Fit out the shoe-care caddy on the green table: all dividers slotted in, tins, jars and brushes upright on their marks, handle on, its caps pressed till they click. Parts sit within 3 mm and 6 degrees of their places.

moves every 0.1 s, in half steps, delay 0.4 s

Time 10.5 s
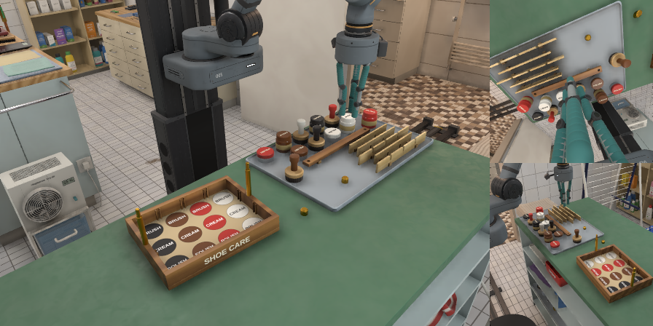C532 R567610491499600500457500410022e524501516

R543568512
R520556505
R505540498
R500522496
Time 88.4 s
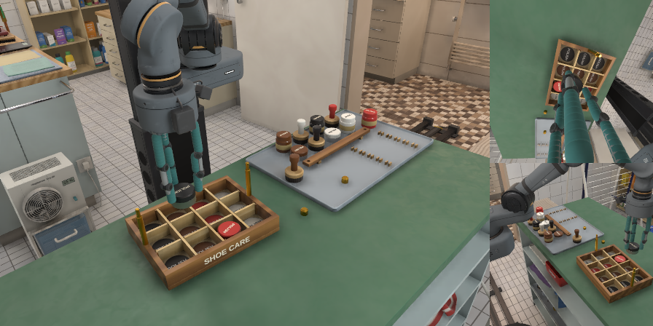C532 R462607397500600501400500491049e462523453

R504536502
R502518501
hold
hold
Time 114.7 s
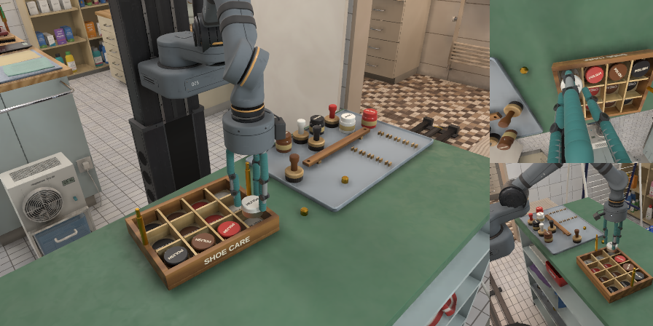C532 R498628421500600500468500405049e487518466

R500524500
R500528500500502500500
R500526500
R500520500
R500512500
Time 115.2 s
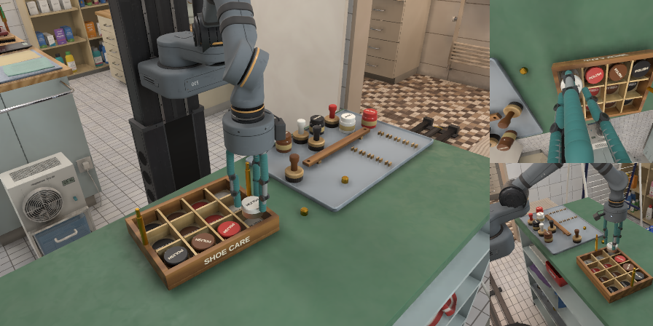C532 R498629421500600500468500405049e487519466

R500506500
hold
hold
hold
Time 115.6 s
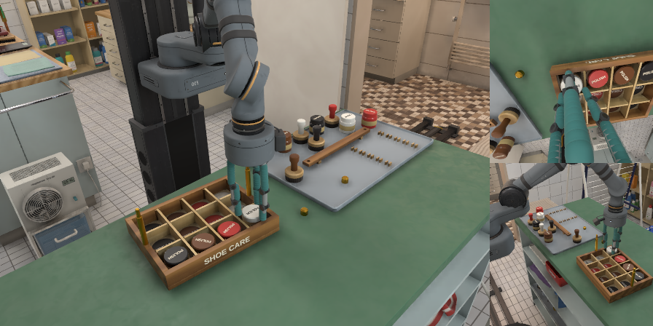C532 R498635421500600500467500406049e488522464

R502500501500500500518
hold
hold
hold
hold
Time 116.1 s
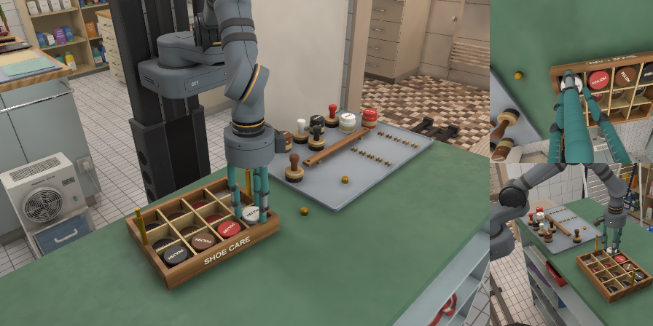C532 R498635421500600500467500406049e488522464

hold
hold
hold
hold
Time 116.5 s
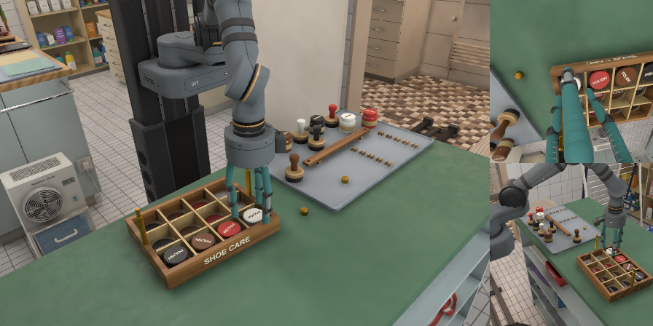C532 R498635421500600500467500406067e488522464

hold
R501500503500500500460
R500500504500500500460
R501500503500500500460
R502500501500500500460
R500500500500500500460
R500500500500498500467
R500504500
R500508500500500500500
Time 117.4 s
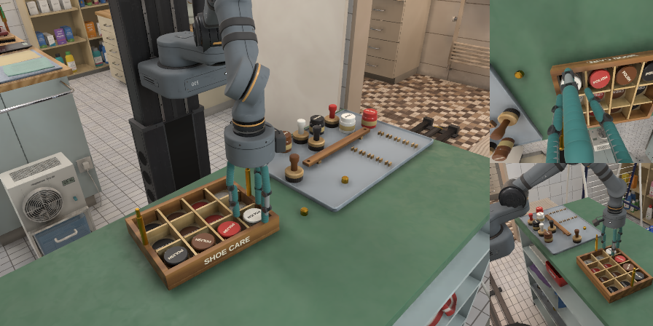C532 R498635421500600500467500406053e488522464

R500508500
R500508500
hold
hold
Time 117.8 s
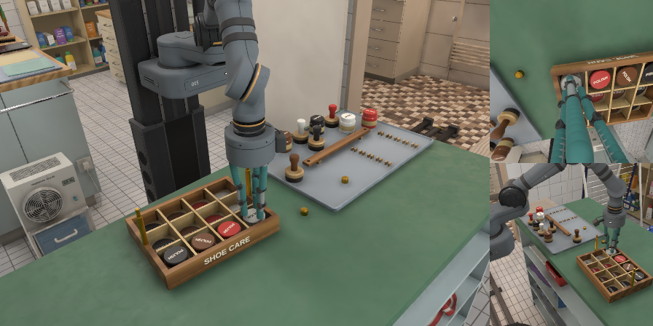C532 R498636421500600500468500405017e488522464

R497502496
R495502493
hold
R497500496
